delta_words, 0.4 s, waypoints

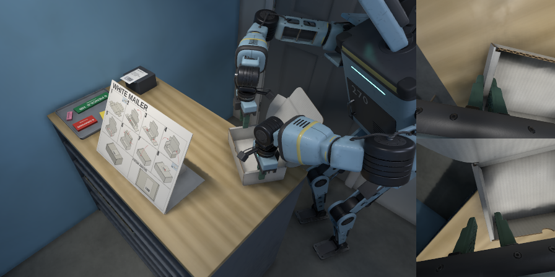R 129 740 835, 0 100 1, 19 1 -98, 32. L 171 788 611, -1 100 0, -17 0 98, 9. Base. Camera 836, -1 71 71, 100 2 0

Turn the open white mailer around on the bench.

R down 41 near 2 tipaway 0 L right 0 tipaway 0 close 9 B500500500
